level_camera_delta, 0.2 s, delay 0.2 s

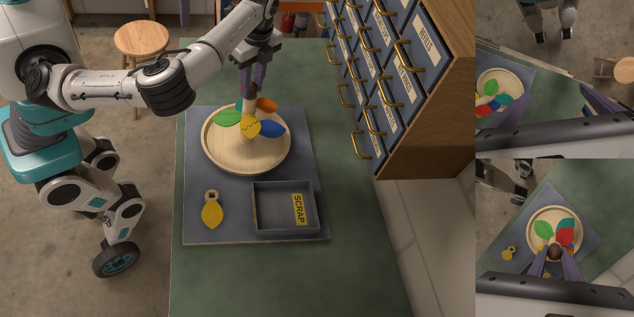R 73 722 728, 0 100 0, 78 0 62, 34. L -151 659 981, 0 100 0, -54 0 84, 128. Camera 1762, 4 82 57, 100 -5 0

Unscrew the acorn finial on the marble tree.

R500502500500398500490 L500500500
